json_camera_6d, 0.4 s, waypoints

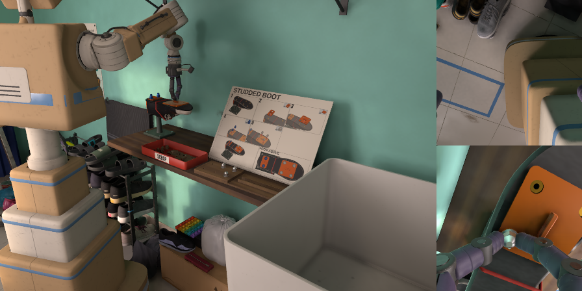R -188 -215 1514, 0 94 35, -29 34 -90, 7, tips 0 -12 145, 0 12 146. L -743 9 1518, 0 94 35, 97 9 -24, 126, tips 0 75 146, 0 -74 147. Base. Camera 1269, 0 -94 -35
{"right": {"position": [-0.188, -0.215, 1.514], "rotation": [0.958, 0.104, -0.269, -0.288, 0.337, -0.896], "gripper": 0.007, "thumb": [0.000, -0.012, 0.145], "index": [0.000, 0.012, 0.146]}, "left": {"position": [-0.743, 0.009, 1.518], "rotation": [0.255, -0.336, 0.907, 0.967, 0.092, -0.237], "gripper": 0.126, "thumb": [0.000, 0.075, 0.146], "index": [0.000, -0.074, 0.147]}, "base": [0.000, 0.000, 0.000]}

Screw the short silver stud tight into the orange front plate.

{"right": {"position": [-0.188, -0.216, 1.514], "rotation": [0.312, 0.334, -0.890, -0.950, 0.108, -0.292], "gripper": 0.000, "thumb": [0.000, 0.009, 0.135], "index": [0.000, -0.019, 0.129]}, "left": {"position": [-0.743, 0.009, 1.519], "rotation": [0.255, -0.337, 0.906, 0.967, 0.092, -0.238], "gripper": 0.126, "thumb": [0.000, 0.075, 0.146], "index": [0.000, -0.074, 0.147]}, "base": [0.000, 0.001, 0.001]}
